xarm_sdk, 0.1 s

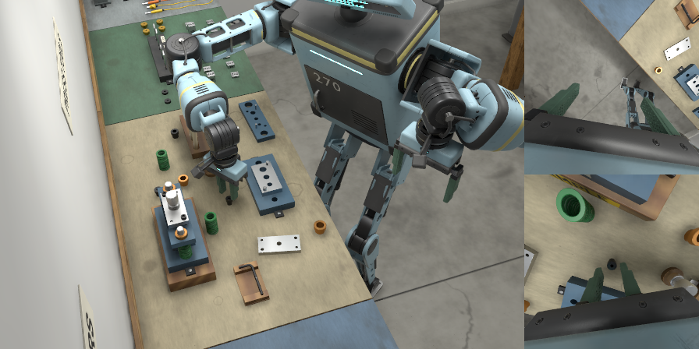R 494 -80 931, 0 0 -100, 9 -100 0, 31. L 376 398 1204, 0 0 -100, 0 -100 0, 110. Base. Camera 1162 718 2060, -49 -49 -72, -68 74 -4
right.set_servo_cartesian([494.5, -79.7, 930.6, 179.9, -0.2, 5.0])
right.set_gripper_position(238)
left.set_servo_cartesian([376.0, 398.0, 1204.3, 179.9, 0.1, 0.0])
left.set_gripper_position(850)
base.move(0.0, 0.0, 0.0)

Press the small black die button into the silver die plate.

right.set_servo_cartesian([495.1, -80.5, 912.6, 179.8, -0.1, 5.1])
left.set_servo_cartesian([376.2, 397.9, 1204.2, 179.9, 0.1, 0.0])
base.move(-0.1, -0.1, 0.0)
